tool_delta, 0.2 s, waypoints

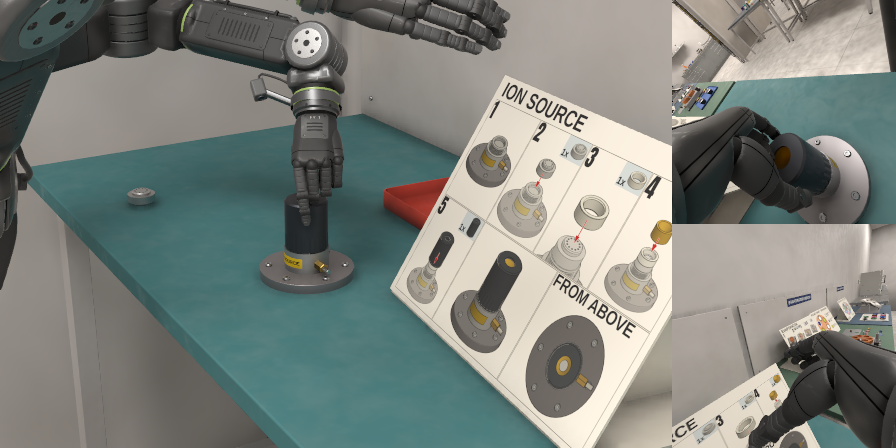R 107 188 968, 67 58 45, 68 -24 -70, 81, tips 13 -10 103, 18 89 104, 3 90 105, -11 90 102, -24 88 86. L -38 481 1287, 0 100 1, 0 -1 100, 40, tips 13 -3 105, 12 -76 105, 5 -37 62, -8 -34 56, -18 -33 50. Base. Camera 575, 0 37 93, 100 0 0

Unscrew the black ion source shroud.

R500500500500500500500 L500499499501501522492t500495500i500508500m500500500r500499498l500500500 B500500500
